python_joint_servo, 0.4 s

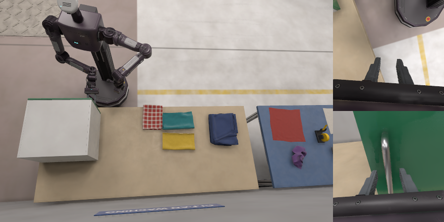R joints 19 1 -78 84 61 -31 12, 514 126 1001, 95 19 -26, 19 -98 0, 46. L joints 92 80 -102 119 -79 0 29, 372 334 1021, -2 -9 -100, -99 17 0, 33. Torso joints 850. Base. Camera 1082 690 2686, -34 5 -94, -16 98 10
right.servo_j([0.334, 0.020, -1.363, 1.474, 1.069, -0.539, 0.202])
right.gripper.move(0.046)
left.servo_j([1.614, 1.396, -1.780, 2.071, -1.381, 0.003, 0.498])
left.gripper.move(0.033)
torso.move(0.850)
base.move(0.000, 0.000, 0.000)

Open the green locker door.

right.servo_j([0.335, 0.021, -1.365, 1.475, 1.071, -0.542, 0.202])
right.gripper.move(0.006)
left.servo_j([1.614, 1.397, -1.780, 2.072, -1.381, 0.003, 0.498])
